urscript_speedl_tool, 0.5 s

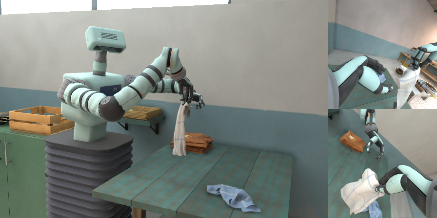R 89 171 1227, 0 100 0, 77 0 64, 0, tips 12 33 105, 17 45 106, 3 44 106. L 133 204 1370, -38 39 -84, -91 1 41, 38, tips 13 -14 104, 18 -65 106, 4 -65 105. Base. Camera 1324, 0 16 99, 100 -3 0

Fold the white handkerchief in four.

speedl(in_tool([-0.001, 0.000, 0.000, 0.00, 0.00, 0.00]), a=5) # right
rq_move(255) # right
set_thumb([0.000, 0.000, 0.000]) # right
set_index([0.000, 0.000, 0.000]) # right
set_middle([0.000, 0.000, 0.000]) # right
speedl(in_tool([0.019, -0.003, 0.098, 0.00, 0.00, 0.00]), a=5) # left
rq_move(116) # left
set_thumb([0.000, 0.000, 0.000]) # left
set_index([0.000, 0.000, 0.000]) # left
set_middle([0.000, 0.000, 0.000]) # left
set_base([0.000, 0.000, 0.000])
